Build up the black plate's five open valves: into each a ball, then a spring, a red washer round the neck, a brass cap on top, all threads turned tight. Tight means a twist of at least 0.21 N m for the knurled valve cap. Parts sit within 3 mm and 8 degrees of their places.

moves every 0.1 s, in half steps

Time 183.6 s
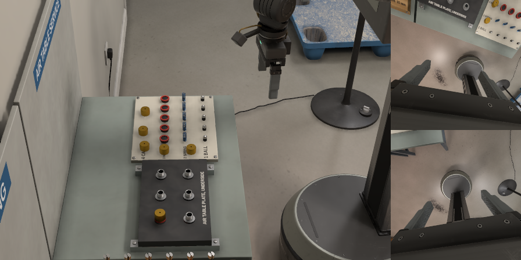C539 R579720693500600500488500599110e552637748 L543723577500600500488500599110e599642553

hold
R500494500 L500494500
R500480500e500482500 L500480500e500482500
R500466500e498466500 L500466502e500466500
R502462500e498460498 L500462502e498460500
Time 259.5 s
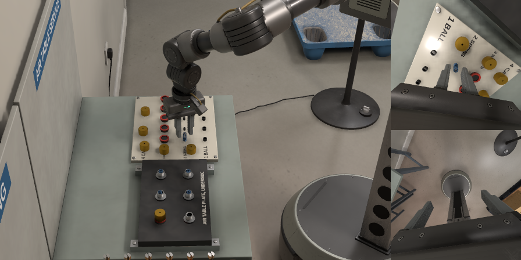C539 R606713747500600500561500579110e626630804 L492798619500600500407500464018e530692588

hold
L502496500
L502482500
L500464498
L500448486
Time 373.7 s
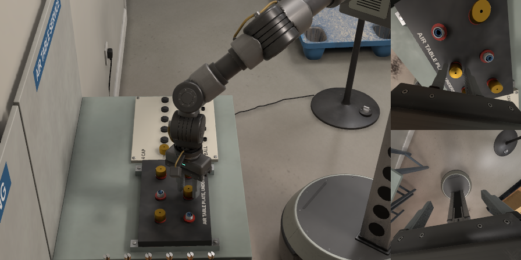C539 R606713747500600500561500579110e626630804 L495792552500600500417500555036e542686574

hold
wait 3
L502500498
hold
L502500500
hold
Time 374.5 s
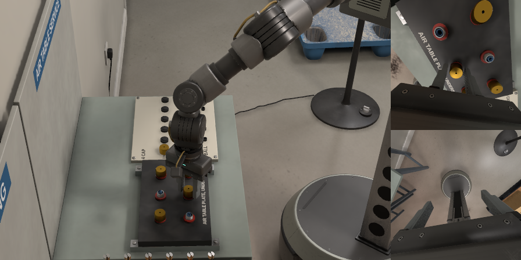C539 R606713747500600500561500579110e626630804 L495792552500600500417500555036e543685574

hold
L500500500500522500485
L500500500500550500500
L500500500500580500500
L500498500500602500500
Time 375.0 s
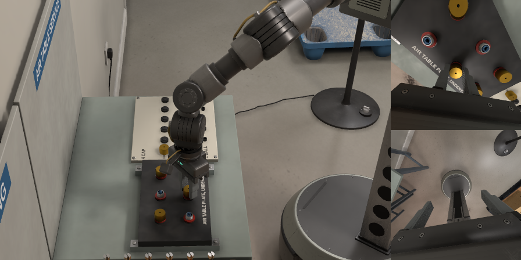C539 R606713747500600500561500579110e626630804 L495793552500600500447500585028e543685574

L502498500500612500500
L502498500500614500500
L502498500500616500492
L502498500500614500500
L502498500500614500500
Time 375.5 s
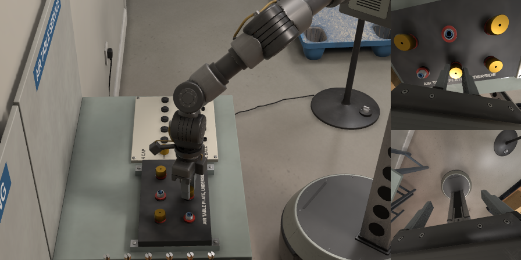C539 R606713747500600500561500579110e626630804 L495793552500600500546500589028e543685574

L502498500500616500500
L502498500500616500500
L502498500500614500500
L502498500500616500500
L502498500500616500500
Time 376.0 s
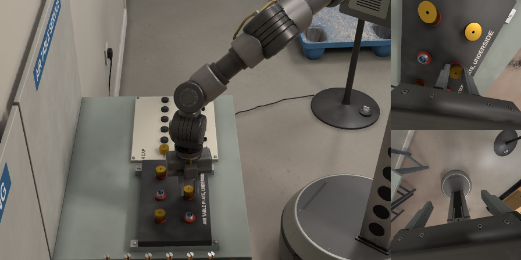C539 R606713747500600500561500579110e626630804 L495793552500600500600500504028e543684574

L502498500500614500500
L502498500500614500500
L502498500500614500500
L502498500500616500500
L502498500500614500500
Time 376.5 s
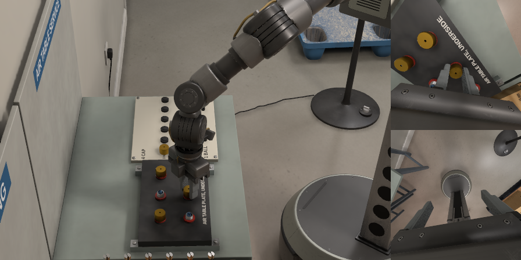C539 R606713747500600500561500579110e626630804 L495793552500600500554500416028e542684574

L502498500500614500500
L502498500500614500500
L502498500500616500500
L502498500500614500500
L502498500500616500500
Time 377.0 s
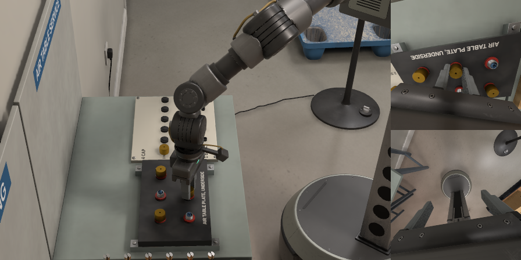C539 R606713747500600500561500579110e626630804 L495793552500600500455500411028e542685574

L502498500500614500500
L502498500500616500500
L502498500500616500500
L502498500500608500500
L502498500500568500500
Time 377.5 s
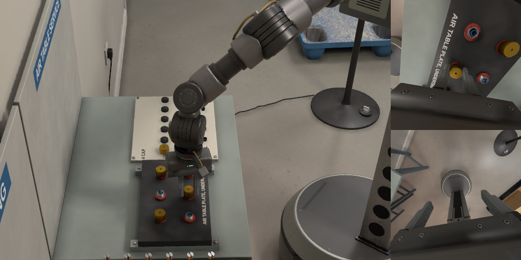C539 R606713747500600500561500579110e626630804 L495793552500600500401500490028e542685574

L502498500500526500500
hold
hold
L502498500500476500510
L502498500500448500508
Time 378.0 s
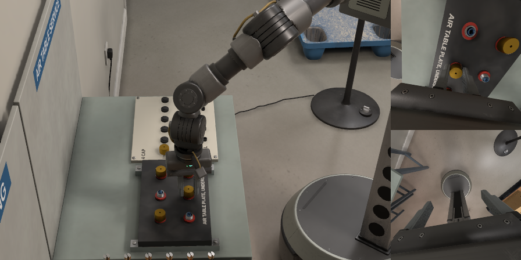C539 R606713747500600500561500579110e626630804 L495793552500600500401500483033e542685574

L502498500500418500500
L500498500500398500500
L498500502500388500500
L500500502500384500500
L500500500500386500500
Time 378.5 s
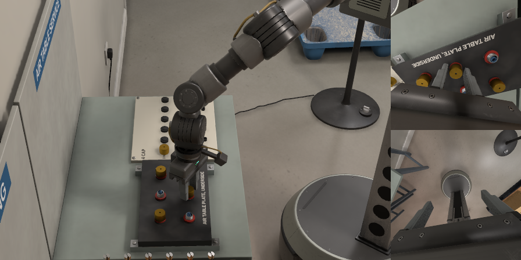C539 R606713747500600500561500579110e626630804 L495793552500600500456500410036e542685574

L500498500500386500500
L500500500500384500500
L500500500498386500500
L502500500498386500500
L500500500500386500500
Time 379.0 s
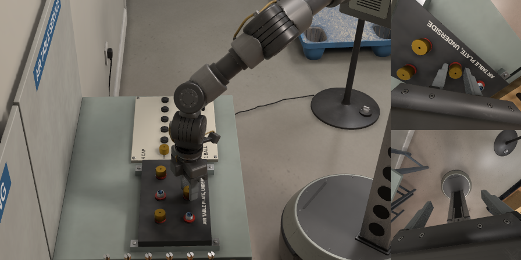C539 R606713747500600500561500579110e626630804 L495793552500600500555500416036e542685574

L500498500500384500500
L500498502500384500500
L502498500500386500500
L502500500500386500500
L500500500500386500500
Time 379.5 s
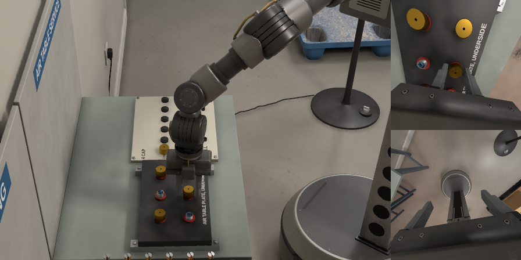C539 R606713747500600500561500579110e626630804 L495793552500600500600500506036e542685574

L500500500500386500500
L500500500500386500500
L500498502500386500500
L502498500500386500500
L502498500500384500500
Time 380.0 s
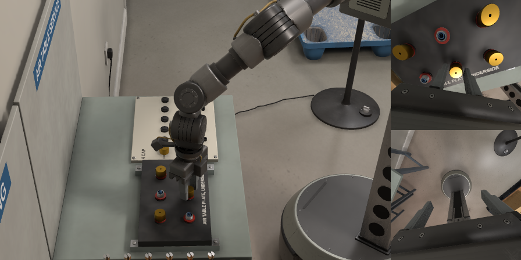C539 R606713747500600500561500579110e626630804 L495793552500600500545500589036e542685574

L500500500500386500500
L500500500500386500500
L500500500500386500500
L500500502500386500500
L500500502500386500500
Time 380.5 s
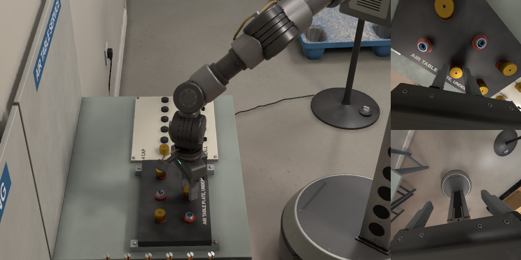C539 R606713747500600500561500579110e626630804 L495793552500600500445500584036e543685574

L500498500500392500500
L502498500500432500500
L502500500500474500500
hold
hold
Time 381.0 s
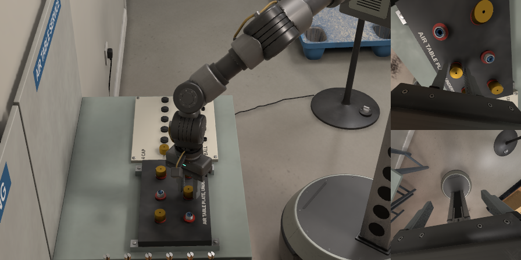C539 R606713747500600500561500579110e626630804 L495793552500600500417500555036e543685574

L500500500500524500485
L500500500500550500500
L500500500500580500500
L502500500500602500500
L502500500500612500500
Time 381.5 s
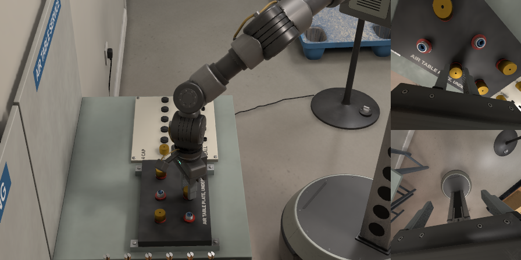C539 R606713747500600500561500579110e626630804 L495793552500600500466500594028e542685574

L502500500500614500500
L502500500500614500490
L502500500500616500500
L502500500500614500500
L502500500500616500500
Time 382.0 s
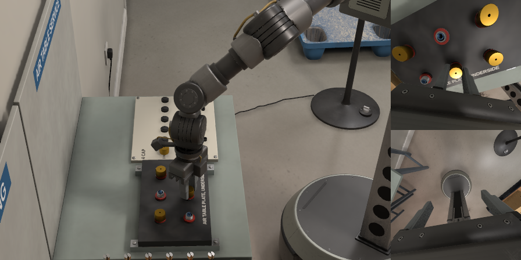C539 R606713747500600500561500579110e626630804 L495793552500600500564500577028e542685574

L502500500500616500500
L502500500500614500500
L502500500500614500500
L502500500500614500500
L502500500500616500500
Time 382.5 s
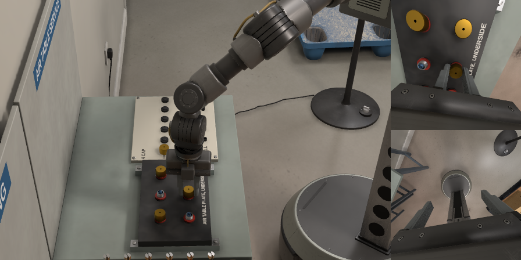C539 R606713747500600500561500579110e626630804 L495793552500600500599500483028e542685574

L502500500500614500500
L502500500500614500500
L502500500500616500500
L502500500500616500500
L502500500500616500500
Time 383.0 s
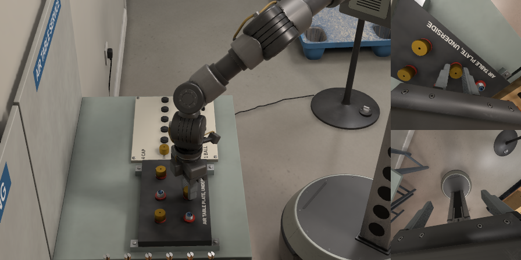C539 R606713747500600500561500579110e626630804 L495793552500600500535500406028e542685574

L502500500500614500500
L502500500500614500500
L502500500500616500500
L502500500500614500500
L502500500500614500500
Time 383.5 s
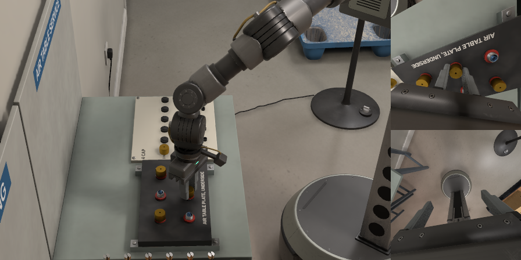C539 R606713747500600500561500579110e626630804 L495793552500600500437500423028e542686574

L502500500500614500500
L502500500500614500500
L502500500500608500500
L502498500500570500500
L502498500500526500500
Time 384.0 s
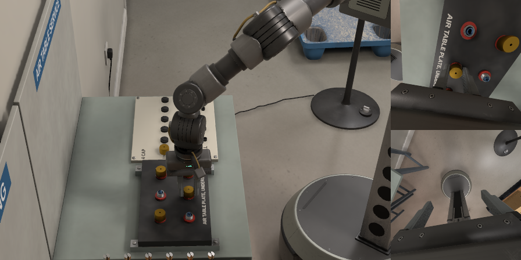C539 R606713747500600500561500579110e626630804 L495793552500600500400500494028e542685574

hold
hold
L502498500500476500510
L502498500500450500508
L502498500500420500500
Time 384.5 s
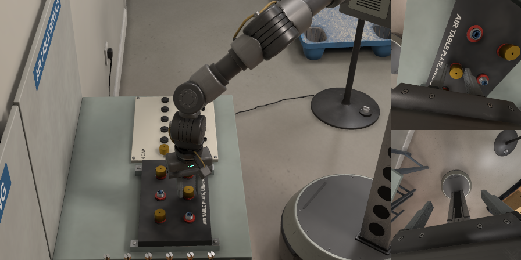C539 R606713747500600500561500579110e626630804 L495793552500600500404500471037e542685574

L500500500500398500500
L498500502500386500500
L498500502500386502500
L500500500500386502500
L502498500500386500500
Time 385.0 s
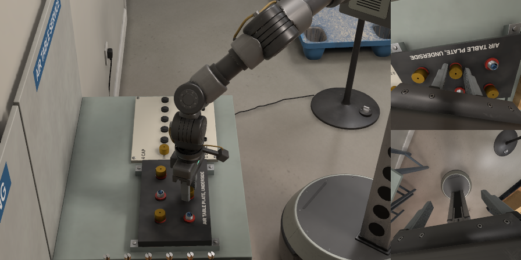C539 R606713747500600500561500579110e626630804 L495793552500600500475500403036e542685574

L500498500500384500500
L500500500500386500500
L500500500500384500500
L500500500500384500500
L500498500500384500500
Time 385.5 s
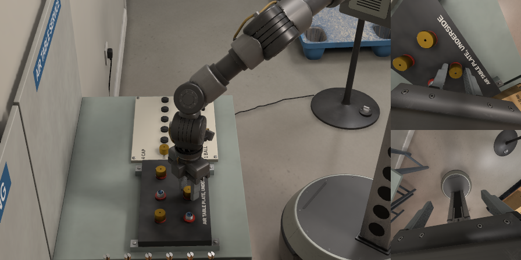C539 R606713747500600500561500579110e626630804 L495793552500600500571500430036e542685574

L500498500500386500500
L500498502500386500500
L502500502500384500500
L502500500500386498500
L500500500500384498500
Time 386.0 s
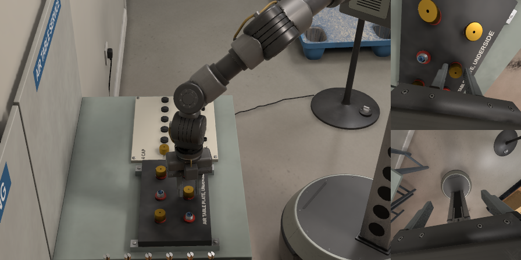C539 R606713747500600500561500579110e626630804 L495793552500600500596500527036e542685574

L500500500500384500500
L502500500500394500500
L502498500500434500500
L500498500500474500500
hold
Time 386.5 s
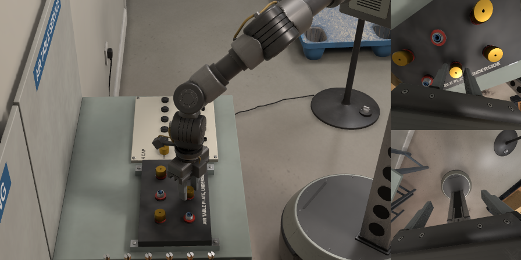C539 R606713747500600500561500579110e626630804 L495793552500600500563500578036e542686574

hold
L500500500500524500485
L502500500500552500500
L502500500500580500500
L500500500500602500500
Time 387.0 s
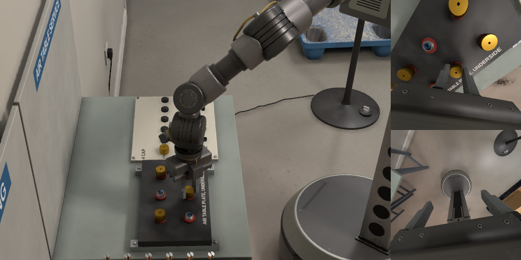C539 R606713747500600500561500579110e626630804 L495793552500600500590500544029e543686574

L500500502500612500500
L500500502500614500500
L502500502500616500500
L502500502500616500490
L502500502500614500500
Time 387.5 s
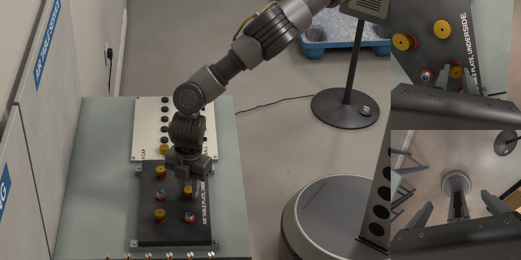C539 R606713747500600500561500579110e626630804 L495793552500600500584500445028e542686574

L502500502500616500500
L502500502502616500500
L502500502502614500500
L504500502500616500500
L504500500500616500500
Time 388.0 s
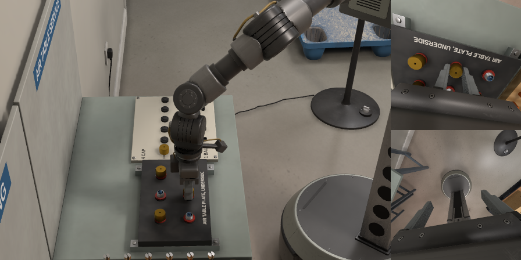C539 R606713747500600500561500579110e626630804 L495793552500600500494500400028e542686574

L504500500500614500500
L502500500500614500500
L500500500500616500500
L500500500500476500500
hold
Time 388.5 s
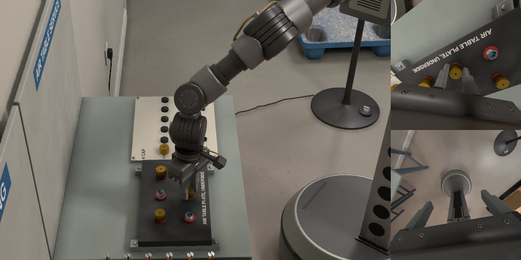C539 R606713747500600500561500579110e626630804 L495793552500600500447500415029e543685574

hold
hold
hold
L500500500500500500516
hold
hold
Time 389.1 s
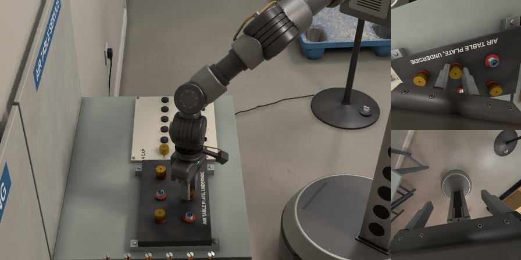C539 R606713747500600500561500579110e626630804 L495793552500600500455500410036e542686574

hold
hold
hold
L502496500500498500500
L502482500500490500500
L500470504500476500500
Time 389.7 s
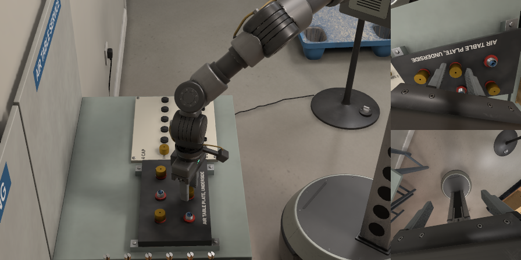C539 R606713747500600500561500579110e626630804 L495791552500600500460500408044e542683574

L494472520500448500500
L488480542500424500500
L479490568500410500500
L471496588500404500500
L467500602500400500500
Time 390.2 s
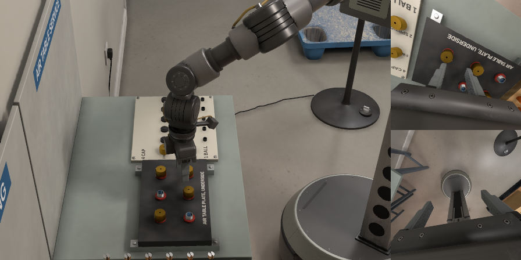C539 R606713747500600500561500579110e626630804 L490788568500600500532500405044e542681574

L467500608500400500500
L467498610500402500500
L467500610502402500500
L467502604502402500500e470566544
L469510598500400498500e463546554
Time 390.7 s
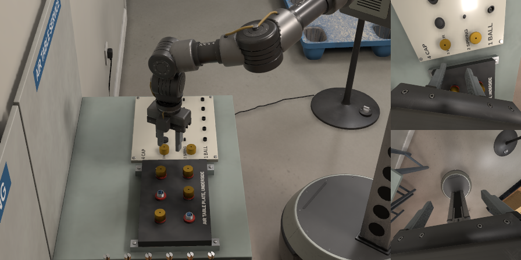C539 R606713747500600500561500579110e626630804 L481788596499600500594501466044e537699581

L475522578500404498500e465532550
L481534556500412500500
L492536528500434500500
L498530510500460500500
L500516502500480502500
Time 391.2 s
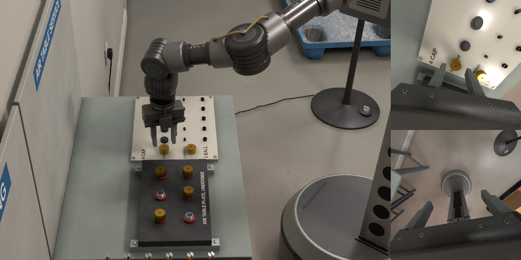C539 R606713747500600500561500579110e626630804 L478796606500600500597500525044e532707590

L500506502
hold
hold
L502514498
L502528498
